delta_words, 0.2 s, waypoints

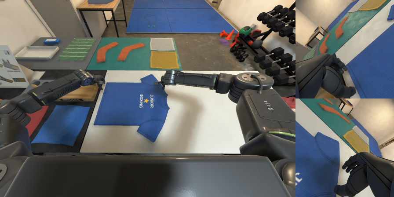R 109 548 465, 0 100 0, 0 0 100, 42, tips 13 12 104, 18 67 105, 3 66 105, -10 67 102, -23 69 92. L -326 547 467, 0 100 0, 0 0 -100, 42, tips 13 -12 105, 18 -67 105, 3 -67 105, -11 -67 102, -23 -69 92. Base. Head 0 57. Camera 622, 0 84 55, 100 0 0

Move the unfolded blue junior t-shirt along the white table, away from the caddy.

R left 2 down 21 away 6 tipaway 0 close 1t500500500i500500500m500500500r500500500l500500500 L left 2 down 21 away 5 tipaway 0 close 1t500500500i500500500m500500500r500500500l500500500 B500500500
